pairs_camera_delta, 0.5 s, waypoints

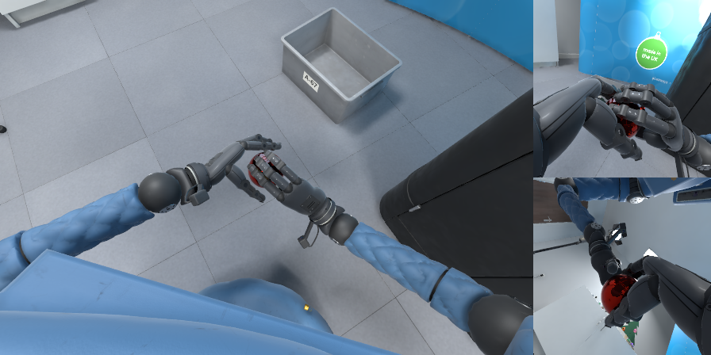R -1 -15 576, -64 -67 38, -38 -15 -91, 74, tips 17 1 125, 28 92 126, 6 91 125, -16 90 121. L 0 -14 574, 80 31 51, -24 95 -20, 96, tips 17 12 122, 29 -106 123, 6 -107 124, -18 -107 121. Head 15 69. Camera 969, 0 -36 -93

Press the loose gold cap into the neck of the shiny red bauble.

R: position x=+0 y=+0 z=+0 grip=-15 thumb thumb_x=-1 thumb_y=+13 thumb_z=+1 index index_x=+1 index_y=-4 index_z=+1 middle middle_x=-1 middle_y=-12 middle_z=-1 ring ring_x=+0 ring_y=-1 ring_z=+0 | L: position x=+0 y=+0 z=+0 thumb thumb_x=+0 thumb_y=+0 thumb_z=+0 index index_x=+0 index_y=+0 index_z=+0 middle middle_x=+0 middle_y=+0 middle_z=+0 ring ring_x=+0 ring_y=+0 ring_z=+0 | head pan=-0.1 tilt=-0.1
